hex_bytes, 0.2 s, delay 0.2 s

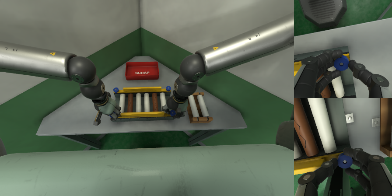R 134 546 240, 0 100 0, 100 0 -8, 24, tips 0 -18 145, 23 10 144, 0 24 148, -23 10 144. L -185 546 229, 0 100 0, -98 0 22, 25, tips 0 19 145, 23 -10 144, 0 -23 147, -23 -10 144. Base. Head -2 59. Camera 639, 0 86 52, 100 0 0

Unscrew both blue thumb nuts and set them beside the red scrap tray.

7F38068008057F8274EDD8008167F28008008008007DB7F380080080080F7FF7F68177EE291ECA8008008008008008008008117F3800800800800800800800800
